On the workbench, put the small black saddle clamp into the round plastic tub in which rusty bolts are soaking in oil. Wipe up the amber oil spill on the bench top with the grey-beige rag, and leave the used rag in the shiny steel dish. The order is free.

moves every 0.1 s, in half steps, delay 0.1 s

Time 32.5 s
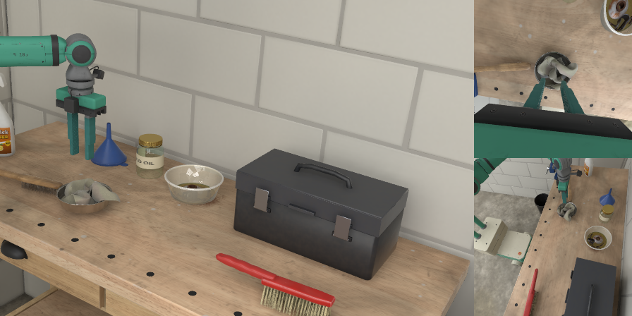C523 R412666635500600500587500451041e324598594

hold
hold
hold
hold
hold
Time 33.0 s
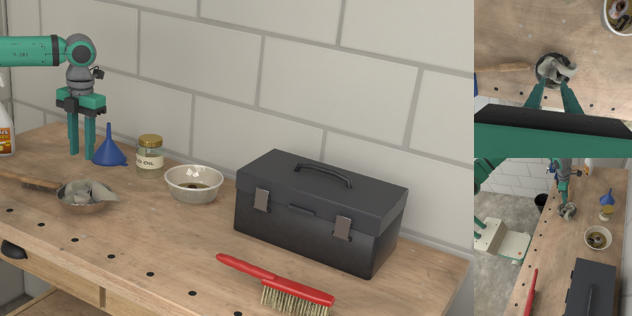C523 R412666635500600500587500451041e324598594

hold
hold
hold
hold
hold
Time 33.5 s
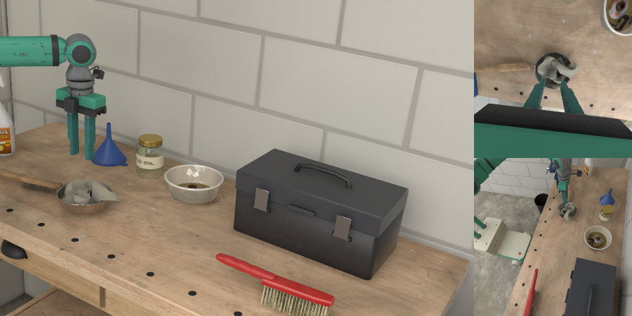C523 R412666635500600500587500451041e324598594

hold
hold
hold
hold
hold
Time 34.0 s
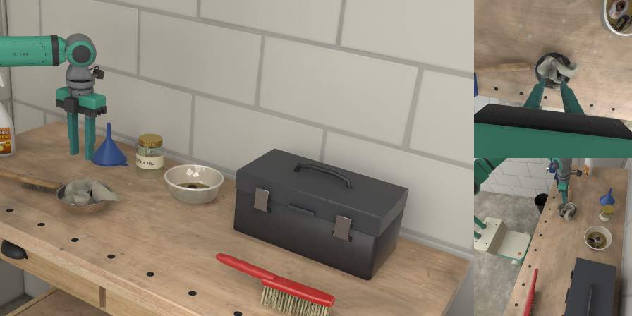C523 R412666635500600500587500451041e324598594

done
